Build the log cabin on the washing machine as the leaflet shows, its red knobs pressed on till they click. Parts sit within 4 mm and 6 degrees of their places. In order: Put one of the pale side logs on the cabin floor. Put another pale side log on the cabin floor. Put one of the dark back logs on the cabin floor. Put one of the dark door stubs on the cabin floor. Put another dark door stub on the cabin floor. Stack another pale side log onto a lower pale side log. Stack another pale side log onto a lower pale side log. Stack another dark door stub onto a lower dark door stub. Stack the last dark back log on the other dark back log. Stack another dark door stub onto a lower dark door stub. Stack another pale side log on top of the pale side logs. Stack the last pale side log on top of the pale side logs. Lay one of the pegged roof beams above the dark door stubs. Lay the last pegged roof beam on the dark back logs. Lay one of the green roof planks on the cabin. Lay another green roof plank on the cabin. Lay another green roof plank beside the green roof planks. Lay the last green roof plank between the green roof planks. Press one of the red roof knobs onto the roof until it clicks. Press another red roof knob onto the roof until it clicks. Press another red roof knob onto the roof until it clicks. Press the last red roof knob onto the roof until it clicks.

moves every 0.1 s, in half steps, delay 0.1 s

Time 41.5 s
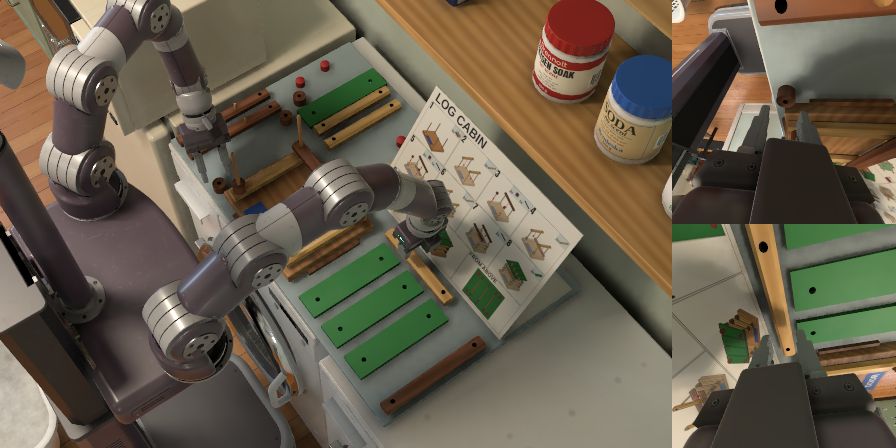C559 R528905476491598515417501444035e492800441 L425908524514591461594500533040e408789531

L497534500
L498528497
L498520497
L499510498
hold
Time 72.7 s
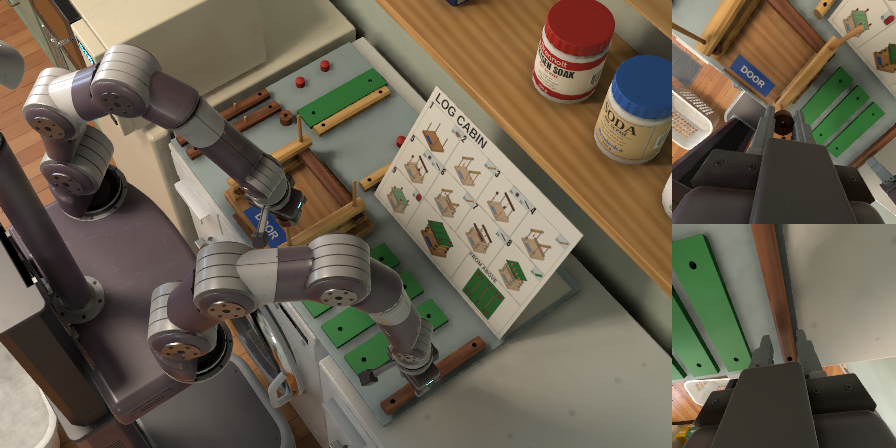C559 R526908405508600505556500417035e492787402 L467871476512596525590499457027e414765472

L495508503
L497510502
L498510501
L497510500
L496508501
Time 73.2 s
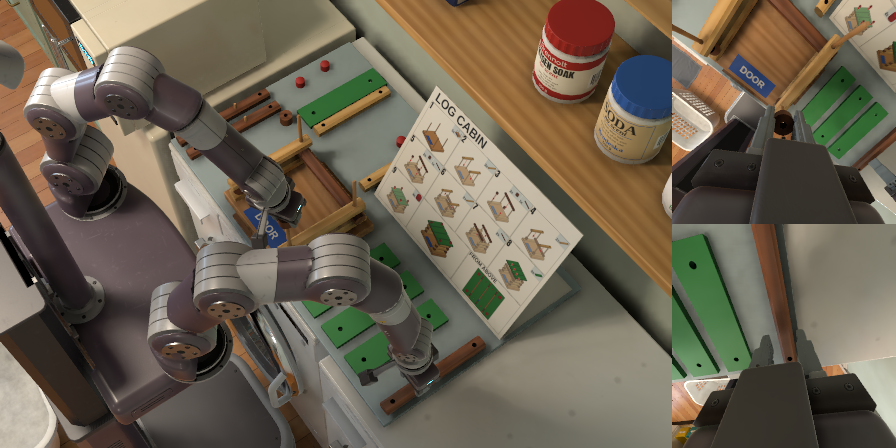C559 R526908405508600505556500417035e492787402 L467873476512596525590500456027e415766472

hold
hold
hold
L497512500e502516499
L497528500
L496548501
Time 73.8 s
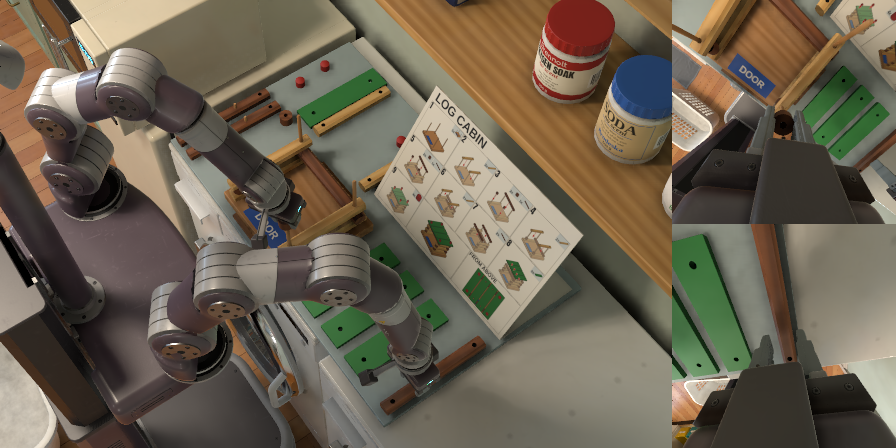C559 R526908405508600505556500417035e492788402 L467875476512596524590499456027e416767472

L497558500
L497560500
L496550501
L496538501
L496528501
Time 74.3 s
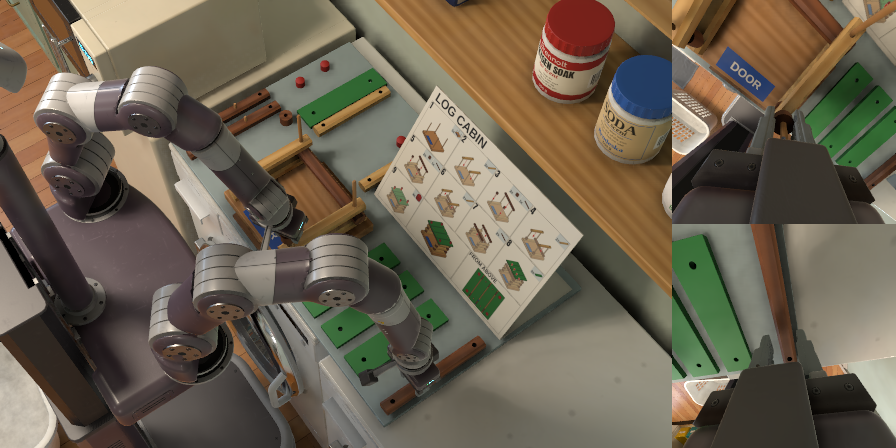C559 R526908405508600505556500417035e491788402 L467889476512596525590500456027e422776470

L497520502
L498512501500500500513
L497506500
hold
hold
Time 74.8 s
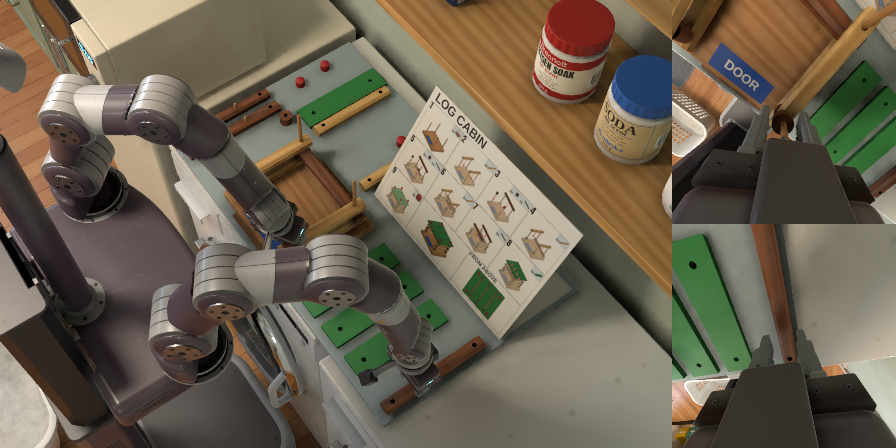C559 R526908405508600505556500417035e491788402 L467894476512596524590499456040e425780469

hold
hold
R498514501
R498530501
R498538501
R498534501
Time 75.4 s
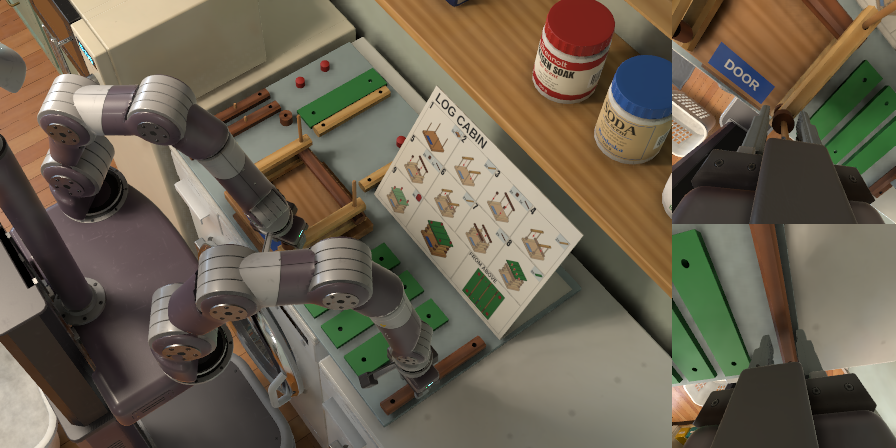C559 R526912405508600505556500417035e493790402 L467894476512596524590500456040e425780469

R496528501
R498518501
R498508501
hold
R497498500
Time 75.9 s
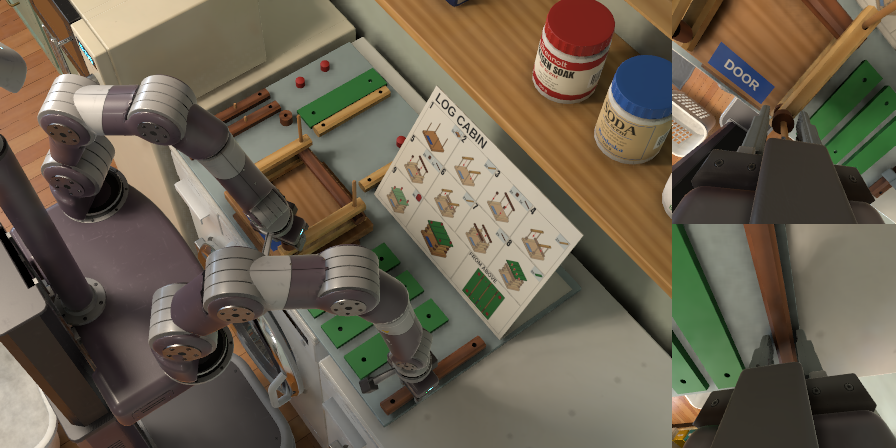C559 R526918406508600505556500417035e495796402 L467894476512596524590500456040e425780469

R497498500500500500465
hold
hold
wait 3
R498480501 L497482502
R498460501 L498466504
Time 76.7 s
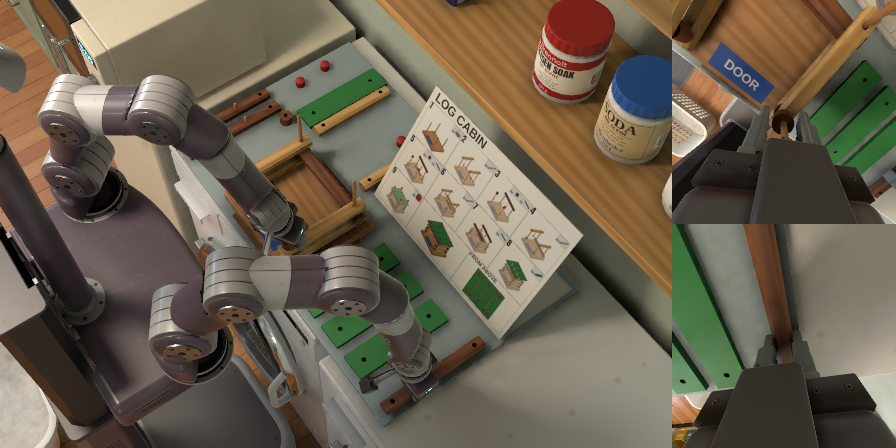C559 R526918406508600505556500417025e495796402 L467894476512596524590500456040e425780469

R497428502499500496500 L501450512499498498500
R495404506500500493500 L505440524498494497500
R492384516501500487500 L513432550495484493500
R490376527502500482500 L520430574490474490500
R486374542504500478500 L524440593485464486500
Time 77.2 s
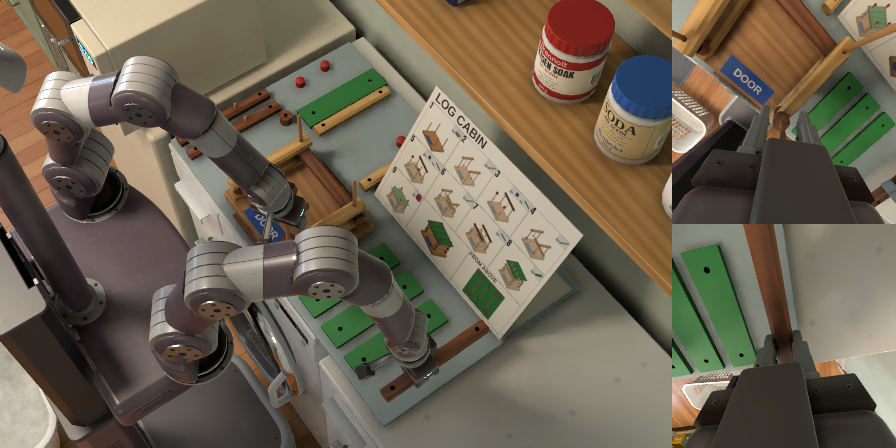C559 R526899407513599505556497417025e485780403 L469881481514596523592496461040e419771474

R479378554505500477500 L525454605481458484500
R473386566508500477500 L521466613477452482500
R470394575509496479500 L517470615476448483500
R464402584510488483500 L509474616476448483500
R461408591508478484500 L503476615475448486500
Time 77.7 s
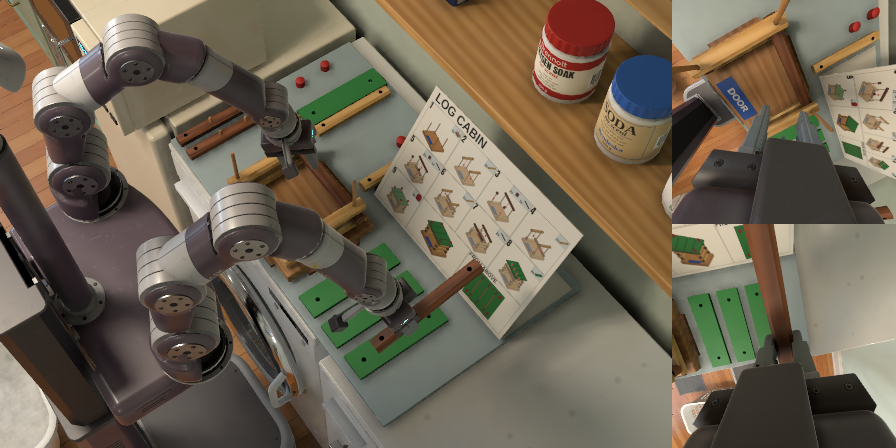C559 R521869421534594510555489417025e459760407 L475870508520597512598480501040e415766489

R457416599504464488500 L494482617474446487500
R452426605499450491500e445472502 L489490616472446488500e495508538
R451436611495442493500 L480508614470448489500
R447446613493438497500 L475526611470450492500
R447456616490438502500 L470552600471452494500
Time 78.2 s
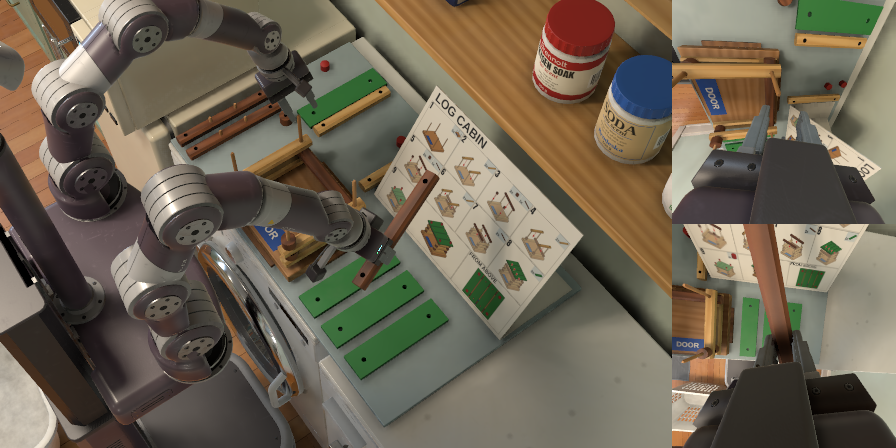C559 R510848446537590523578483440025e442752408 L473866538529596499583476550040e413769507

R447464618486436505500 L468570586472454495500
R447476618486436508500 L467588572473456497500
R447488618484436509500 L471596562474460498500
R451502618483436510500 L470602555479466498500
R457520616480436509500 L473598548484472499500
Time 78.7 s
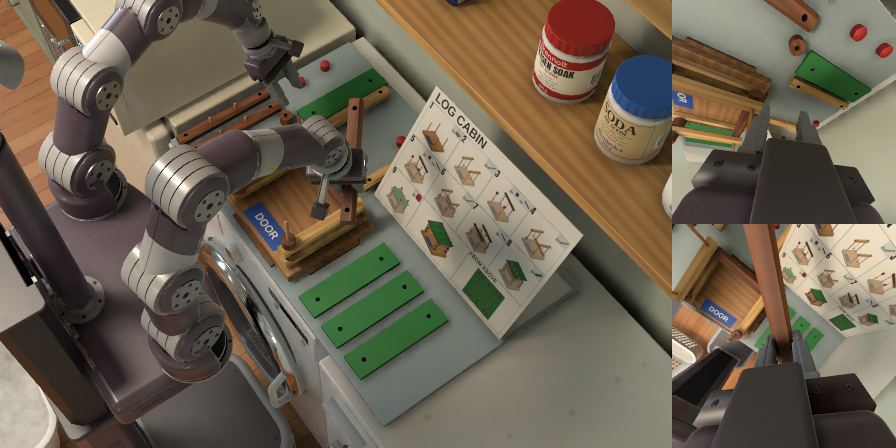C559 R496841476519595526598482493025e444753417 L465885560535593486556491583040e414785528

R465542610481436511500 L478584538490482500500
R475562601483438510500 L484566526493490500500
R492582579485448510500 L491546511
R503592557489462508500 L496530501
R510584532493478505500 L499514496
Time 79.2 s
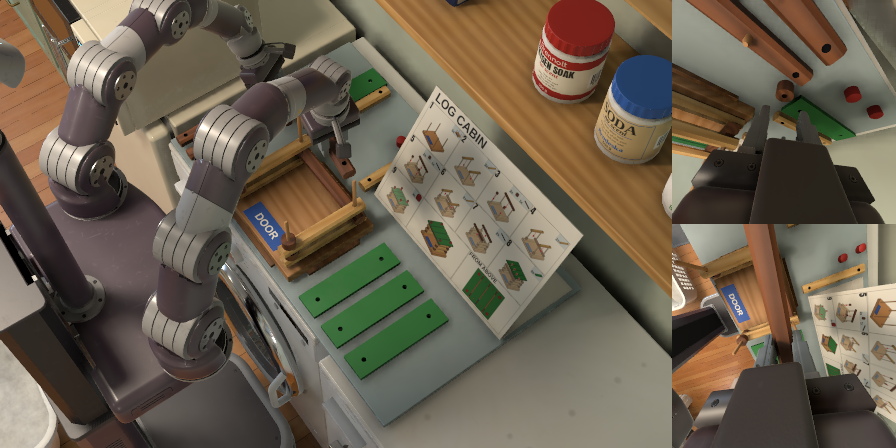C559 R489853503499599512588495547025e456766443 L461905570538591482543500590040e414802539

R513568515497490502500
R508548504
R502534499
R499516498
hold
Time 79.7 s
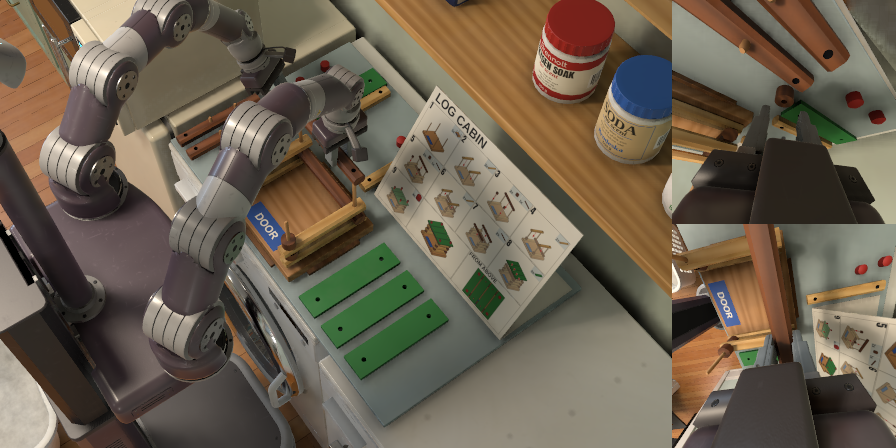C559 R492870508496600508583499556025e462778453 L461907570538591483543499590040e414804539

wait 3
R499498496
R501498494 L501496494
R501498494
hold
R499498496 L499498496
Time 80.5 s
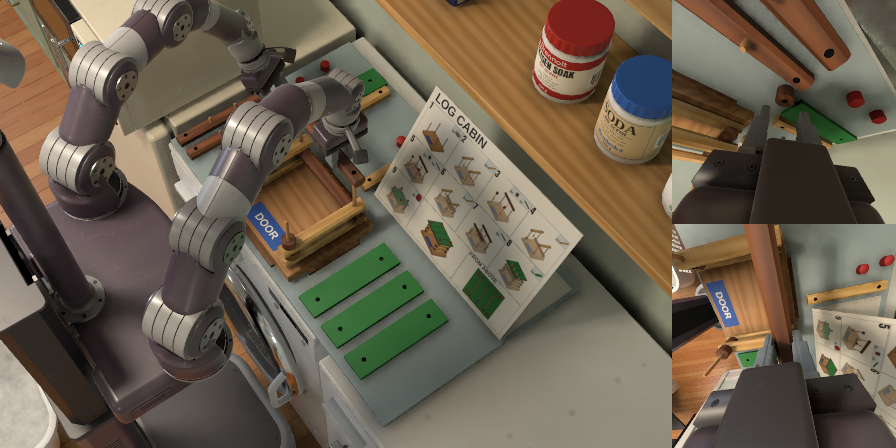C559 R492871508496600508583499556025e463778453 L461907569538591483543499590040e414804539

hold
hold
R498502497
R498506497500498500500
R499510496
R500510497
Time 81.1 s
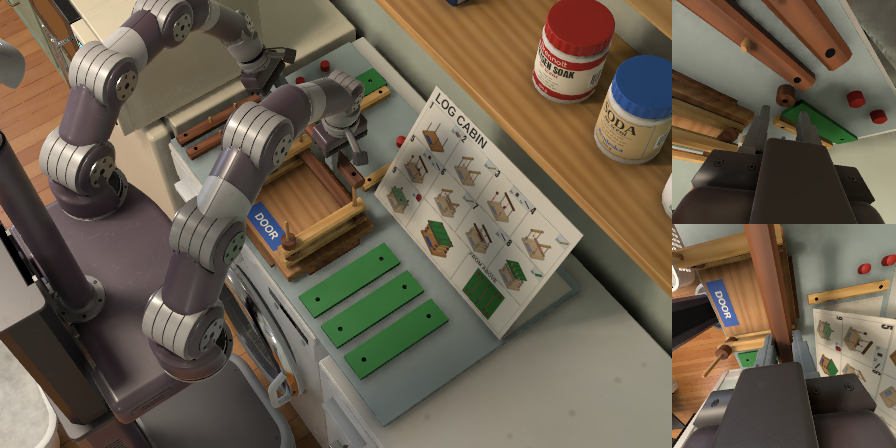C559 R492872508496600507582499557025e463778453 L461907569538591483543499590040e414804539

R500510497
R499508498
R498506497
hold
R499500496
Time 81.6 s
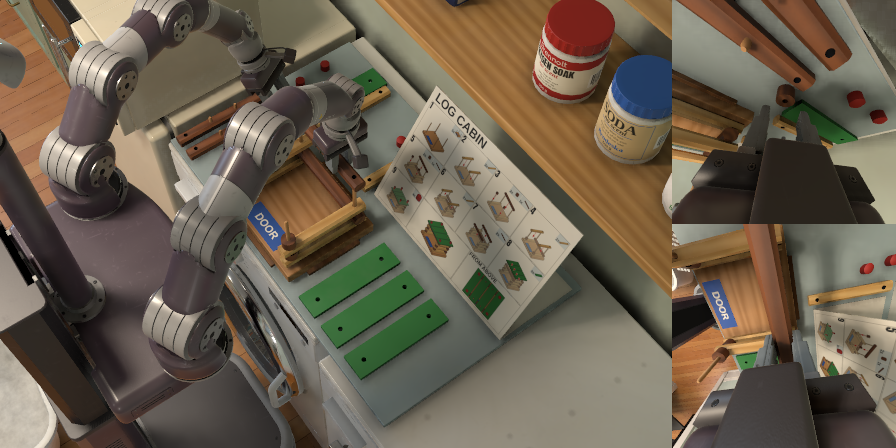C559 R492874508496600508583499556025e463780454 L461907569538591483543499590040e414804539

hold
hold
R498510497
R498526497
R499548496
R500560497
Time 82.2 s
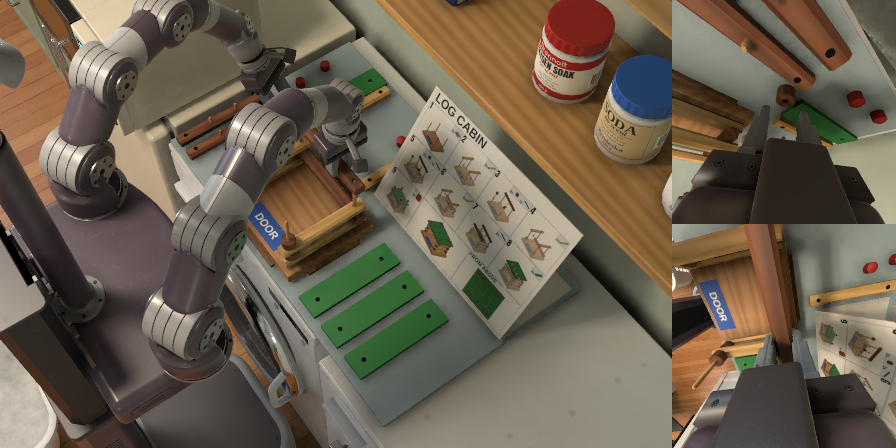C559 R492878508496600508583499556025e464781455 L461907569538591483543499590040e414804539

R500558497
R499548498
R498536497
R498528497
R499518496
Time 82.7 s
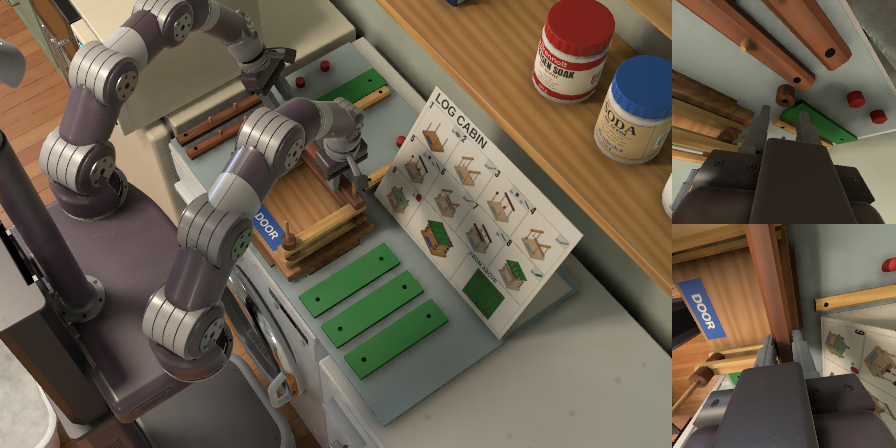C559 R492892508496600507582499557025e466789459 L461907569538591483543499590040e414804539

R499514496500500500510
hold
hold
hold
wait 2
L499512498
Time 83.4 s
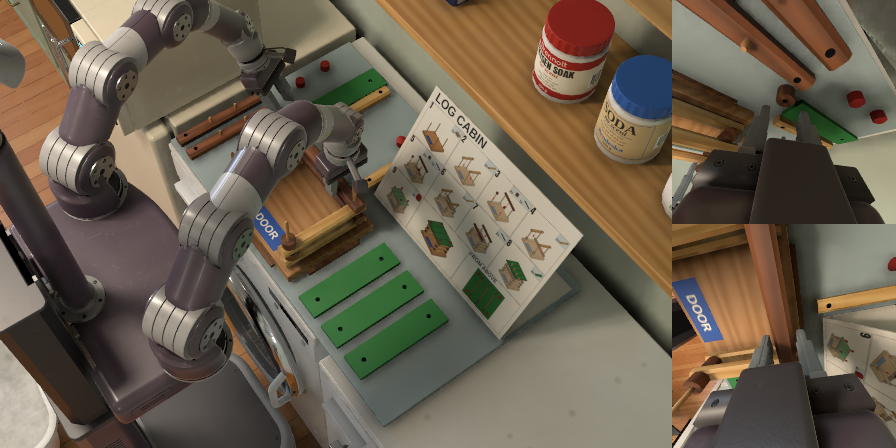C559 R492895508496600507582499557035e467791460 L461907569538591483543499590040e414804539

L499528498
L500538497
L499536496
L499528496
L498520497
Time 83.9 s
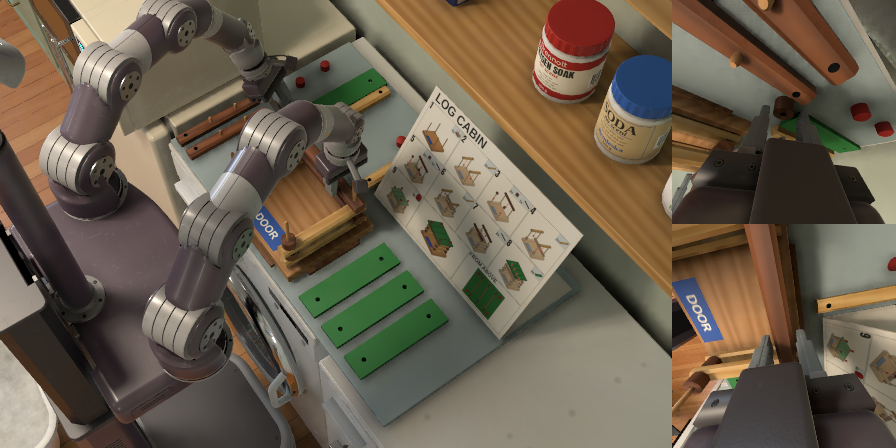C559 R492895508496600507582499557035e467791460 L461914569538591482543500590040e415809541

L499508498
L499502498
hold
L500498497500498500460
hold
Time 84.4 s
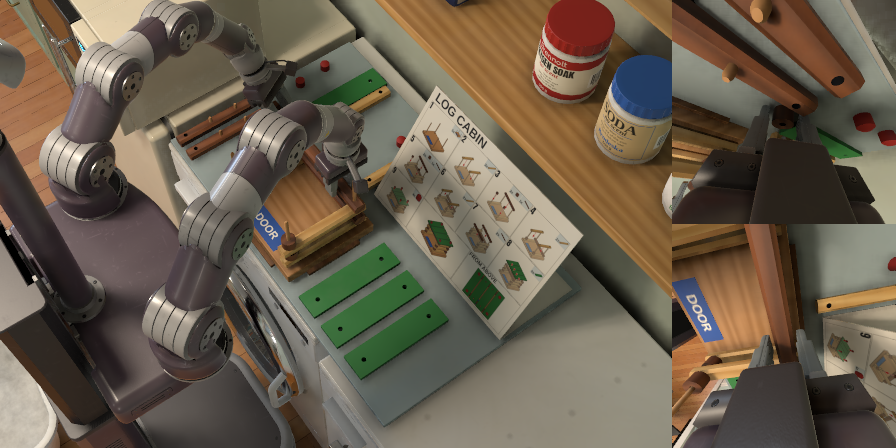C559 R492895508496600507582499557035e467791460 L461917569538591483543499590040e415812541

hold
hold
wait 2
R499484498 L498480497
R500464497 L496458498502500499500
R499436496 L496426498505500497500
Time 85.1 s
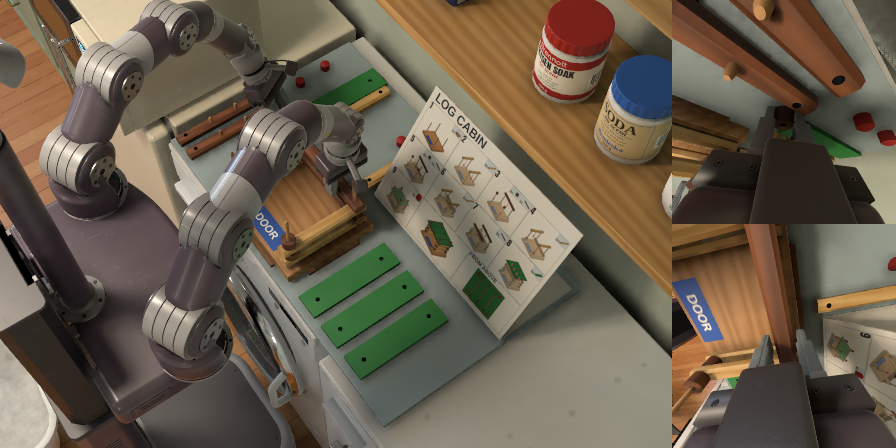C559 R492894508496600507582500557035e467790459 L461916569538591483542500591027e415811541

R500416493500506500500 L498402497509502491500
R500400483500518503500 L499380491517502486500
R504398468496530505509 L497370485522500479500
R508418445492542506500 L493368476525502477500
R510450424489554505515 L490370468525506477500
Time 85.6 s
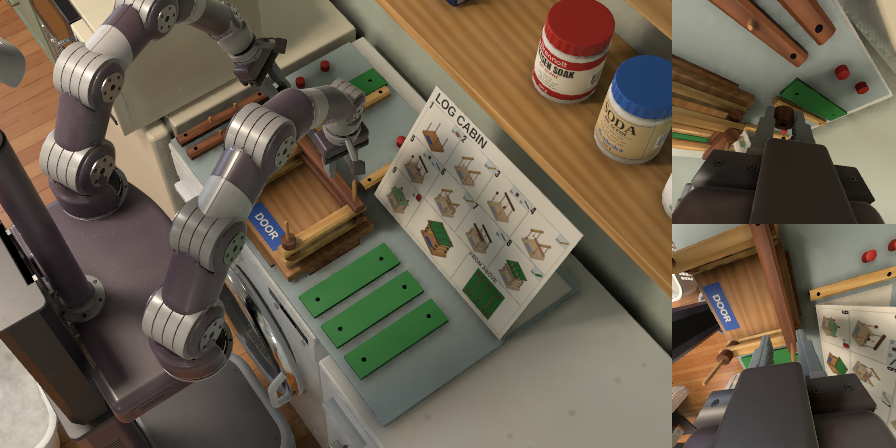C559 R492872505495600507589501547043e463777452 L460890568547588493542484590027e408789531

R512492406487562506500 L485376454525518487500
R515522396486568508510 L480384441525532497500
R517544392485572506500 L474396425520546508500
R516556394483572504500 L467410411514556517500
R513562398485570503500 L456428396504562527500
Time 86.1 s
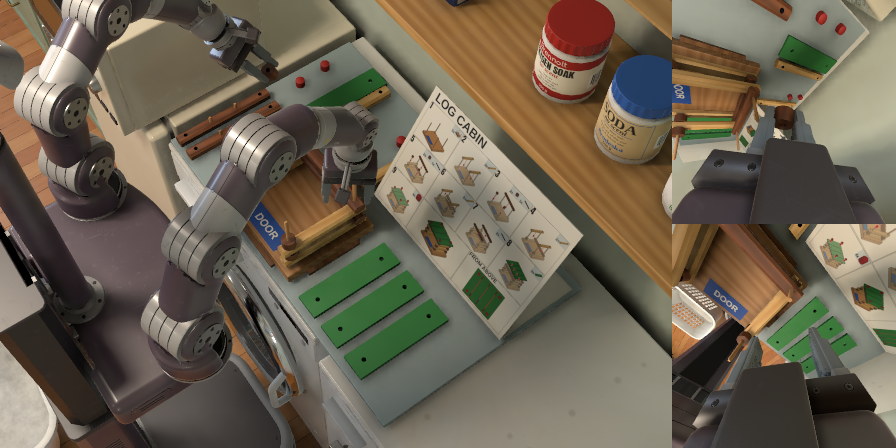C559 R496871482492600501599508492068e465771441 L456860556555584502556462573027e396767510

R513566400484570502500 L451448385495564531500
R512572403484568502500 L446478379486564532500
R510576407483564500500 L446510379480564534500
R510578417484556499500 L453546396476558532500
R510580427487546499500 L461572420475550527500
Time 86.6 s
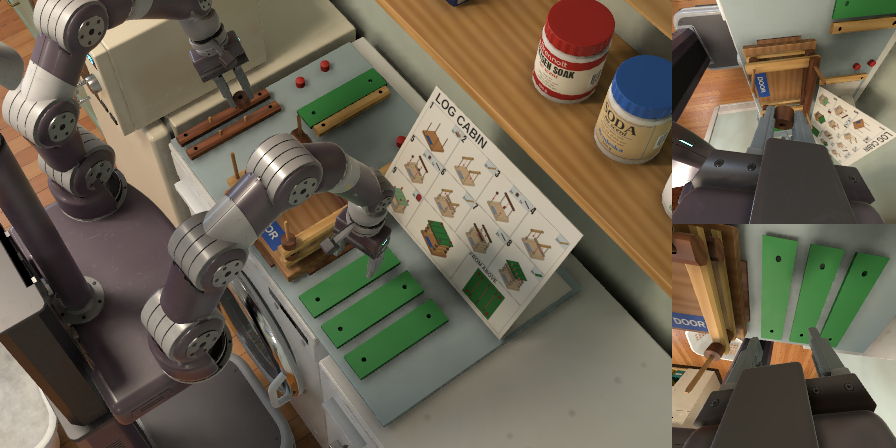C559 R500889457487599494576506435068e475776436 L444851527526593475593482532027e392758498

R508572445492532499500 L474578452481532518500
R504558460495518496500 L487568478490516510500
R499540478498508497500 L492548489
R496526491 L494530495
L496514498
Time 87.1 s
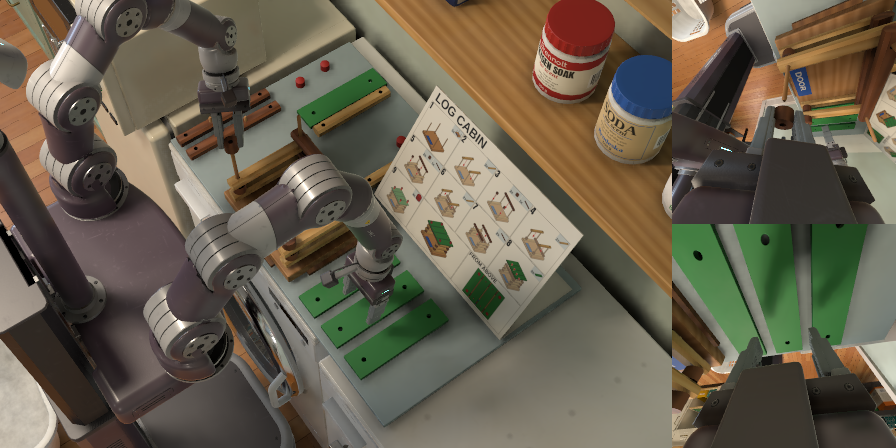C559 R502906444486599491557500418068e484787434 L438868515503591458600500508027e404764507

hold
R500500500
hold
hold
hold
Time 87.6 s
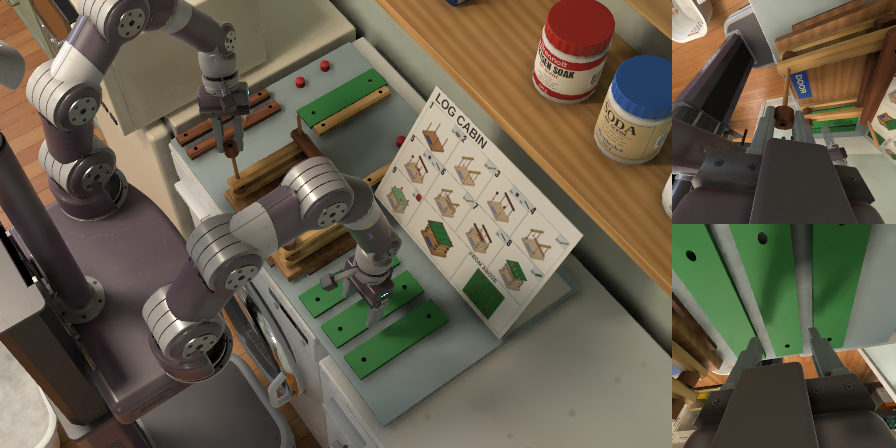C559 R501908444486599491557500418068e484788435 L438870515504591459600499508027e405765508

R497498500
L498500501
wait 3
L497500500
L498502501
L498506504
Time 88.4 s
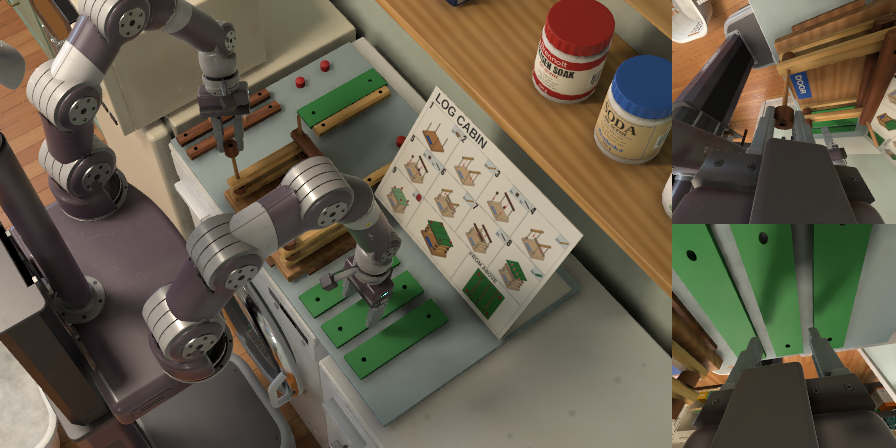C559 R501908444486599491557500418068e484788435 L438870515504591459600499508027e405765508

L498508504
L498508501
L499508498
L499508498
L497508500
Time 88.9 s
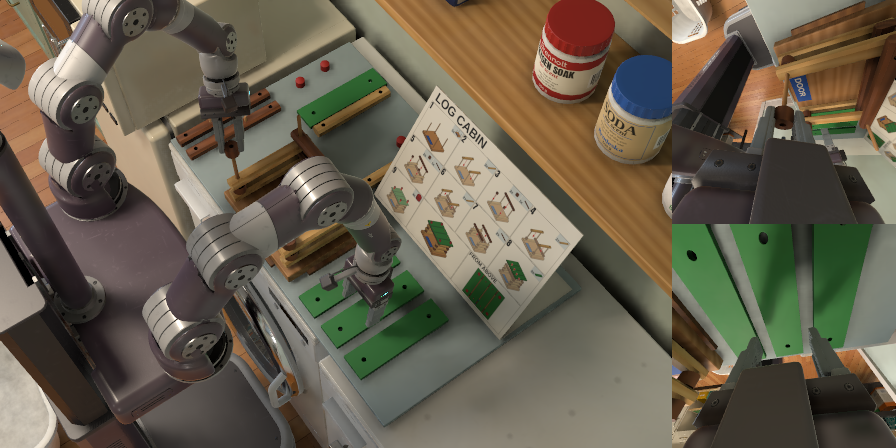C559 R501908444486599491557500418068e484788435 L438873516504591459600499508027e406766510

L497506500
R498498501
hold
hold
hold
